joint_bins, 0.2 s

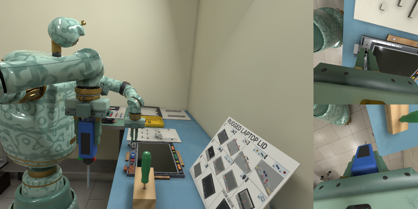R joints 135 81 -110 127 -120 124 -88, 363 -363 247, 0 0 -100, 100 1 0, 42. L joints 79 45 -88 117 -142 104 136, 421 179 41, 0 1 -100, 99 12 1, 8. Torso joints 286. Base. Camera 572 -924 488, -3 98 -21, 100 5 7

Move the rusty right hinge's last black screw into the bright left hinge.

128 128 128 128 128 128 128 74 124 127 127 125 126 124 128 17 128 128 128 128
